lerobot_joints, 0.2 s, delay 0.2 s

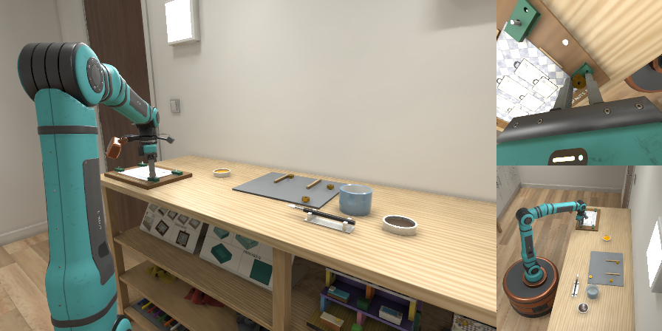R joints -57 2 105 0 73 -107, 387 507 891, 0 -1 -100, -28 -96 1, 25. Base. Camera 36 -621 1180, 58 78 -23, 80 -60 -2
{"j1.pos": -57.3, "j2.pos": 1.8, "j3.pos": 105.1, "j4.pos": -0.3, "j5.pos": 73.2, "j6.pos": -106.6, "grip.pos": 23, "forward.pos": 0.0, "left.pos": 0.0, "turn_left.pos": 0.0}

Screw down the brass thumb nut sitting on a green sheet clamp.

{"j1.pos": -57.3, "j2.pos": 1.8, "j3.pos": 105.2, "j4.pos": -0.4, "j5.pos": 73.1, "j6.pos": -47.5, "grip.pos": 0, "forward.pos": 0.0, "left.pos": -0.1, "turn_left.pos": 0.0}
